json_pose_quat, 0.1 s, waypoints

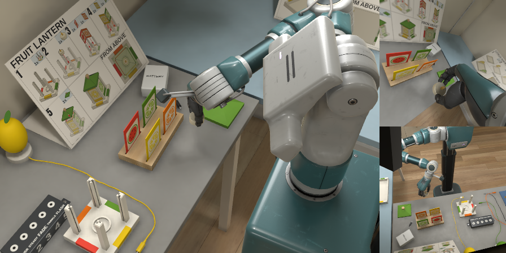R 377 -313 186, 0 0 -100, 55 -83 0, 30, tips 15 23 124, 25 67 125, 7 68 125, -10 42 56, -22 41 51. Base. Camera 40 424 1092, 28 -58 -76, -90 -43 0
{"arm": {"position": [0.377, -0.313, 0.186], "rotation": [0.000, -0.958, -0.287, 0.002], "gripper": 0.030, "thumb": [0.015, 0.023, 0.124], "index": [0.025, 0.067, 0.125], "middle": [0.007, 0.068, 0.125], "ring": [-0.010, 0.042, 0.056], "little": [-0.022, 0.041, 0.051]}, "base": [0.000, 0.000, 0.000]}

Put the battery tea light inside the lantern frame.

{"arm": {"position": [0.389, -0.283, 0.186], "rotation": [0.002, -0.947, -0.321, 0.000], "gripper": 0.016, "thumb": [0.017, 0.042, 0.119], "index": [0.023, 0.057, 0.122], "middle": [0.006, 0.059, 0.122], "ring": [-0.010, 0.043, 0.056], "little": [-0.021, 0.040, 0.052]}, "base": [0.000, -0.001, 0.000]}
